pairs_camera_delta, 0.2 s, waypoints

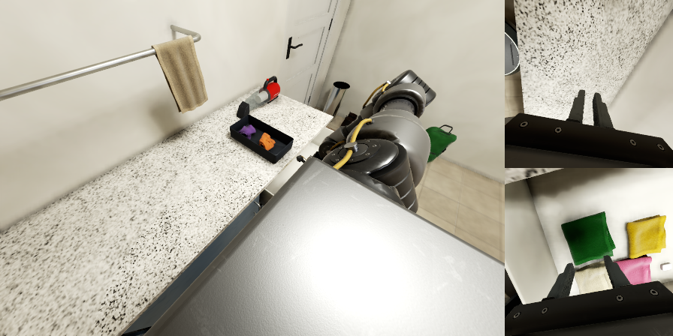R 256 84 854, -7 50 86, 67 -62 41, 54. L -500 256 295, -23 18 96, -73 -68 -5, 16. Base. Head -48 52. Camera 906, 0 -61 -79

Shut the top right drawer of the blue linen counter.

R: position x=+15 y=-28 z=-16 rotation rx=-0.8 ry=+0.5 rz=-0.4 | L: position x=+0 y=+0 z=+0 | base forward=+0 left=+0 turn_left=+0.0 | head pan=+0.2 tilt=+0.0
